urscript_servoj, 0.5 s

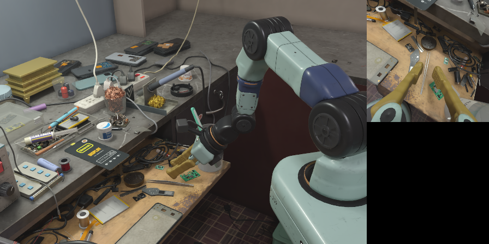R joints 77 64 107 120 40 11, 264 -332 55, 64 -30 -70, -43 -90 0, 22. Torso joints 635. Camera 382 416 616, -16 -85 -49, -98 20 -3
servoj([1.3479, 1.1092, 1.8705, 2.0901, 0.6994, 0.1983])
rq_move(198)
set_torso([0.635])

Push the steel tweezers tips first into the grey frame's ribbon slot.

servoj([1.3224, 1.2127, 1.7599, 2.1038, 0.6866, 0.2138])
rq_move(216)
